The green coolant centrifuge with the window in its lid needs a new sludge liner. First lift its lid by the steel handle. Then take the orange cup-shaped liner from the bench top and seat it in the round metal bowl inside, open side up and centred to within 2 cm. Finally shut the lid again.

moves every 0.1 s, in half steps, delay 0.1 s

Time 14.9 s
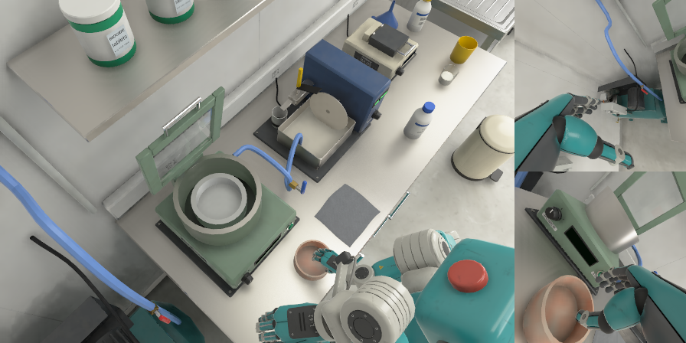C562 R548773310482597516428476565040t510506582i514555583m503556583r492556580l482558572e613715305 L512638259501600500600499506063t510508581i514431582m503430583r492430580l481431568e544635221

R516546489e484512499
R507526495
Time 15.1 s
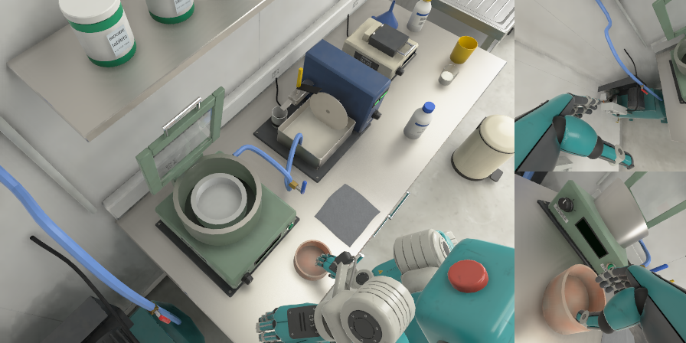C562 R551779308484598514427478565040t510506582i514555583m503556583r492556580l482558572e611717305 L512638259501600500600499506063t510508581i514431582m503430583r492430580l481431568e544635221

R504510497
hold
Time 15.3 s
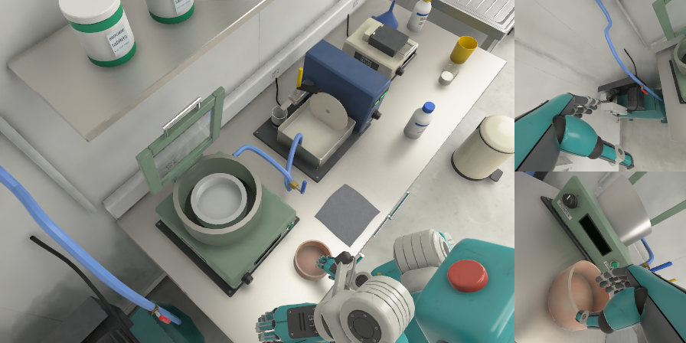C562 R551781308484598514427478565040t510506582i514555583m503556583r492556580l482558572e610718304 L512638259501600500600499506063t510508581i514431582m503430583r492430580l481431568e544635221

hold
R502510498t500506500i500496500m500495500r500495500l500493500
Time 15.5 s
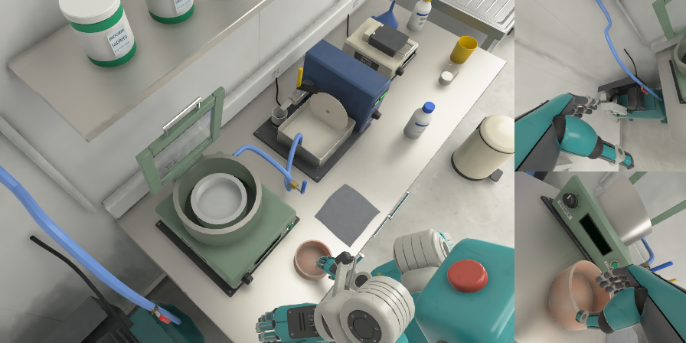C562 R551781308484598514427479565040t510506582i514555583m503556583r492556580l482558572e610718304 L512638259501600500600499506063t510508581i514431582m503430583r492430580l481431568e544635221

R502522498498500498500
R501538496i500496500m500495500r500495500l500494500
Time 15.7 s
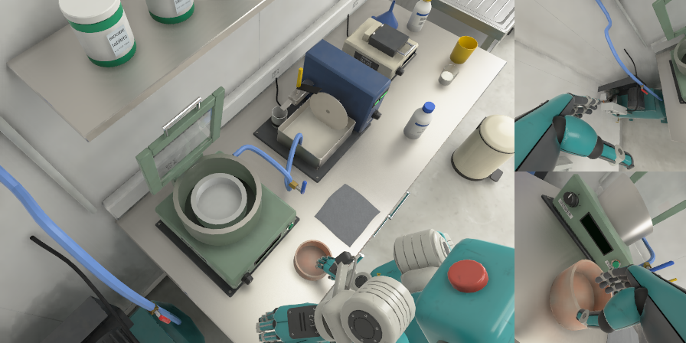C562 R551783308484598514427479565035t510509582i514553583m503553583r492553580l482554572e609718304 L512638259500600500600500506063t510508581i514431582m503430583r492430580l481431568e544635221

R501548494t500504500i500495500m500495500r500495500l500494500e465520500
R501544496t500504500i500494500m500495500r500495500l500494500e464518503
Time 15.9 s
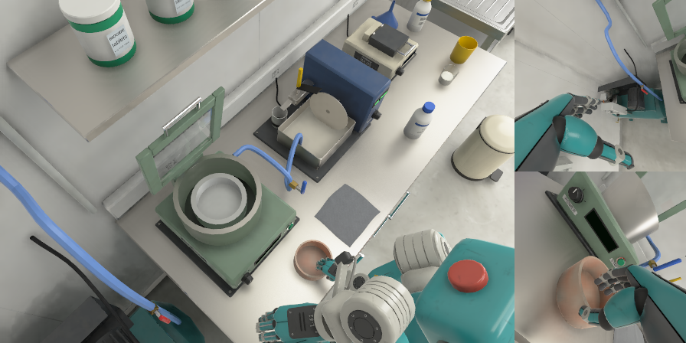C562 R551788307485598513427480565029t510512582i514551583m503550583r492551580l482550572e607720303 L512638259501600500600499506063t510508581i514431582m503430583r492430580l481431568e544635221

R502530500t500504500i500494500m500495500r500495500l500495500e476512501
R504516497t500505500i500493500m500494500r500495500l500495500
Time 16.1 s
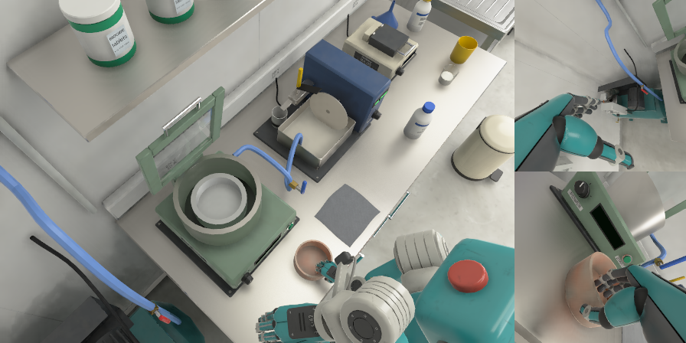C562 R551792307485598513427480565023t510514582i514547583m503547583r492547580l482546572e604722304 L512638259501600500600499506063t510508581i514431582m503430583r492430580l481431568e544635221

Rt500505500i500493500m500494500r500495500l500495500
Rt500505500i500493500m500494500r500494500l500495500
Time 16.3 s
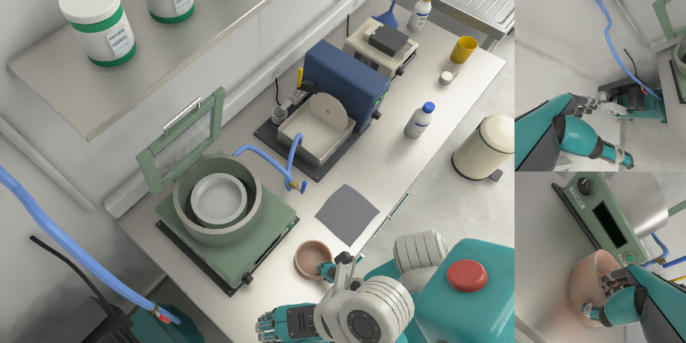C562 R551793307485598513427480565017t510517582i514543583m503543583r492544580l482543572e602722303 L512638259501600500600499506063t510508581i514431582m503430583r492430580l481431568e544635221

Rt500505500i500493500m500494500r500494500l500496500
Rt500505500i500493500m500494500r500494500l500496500
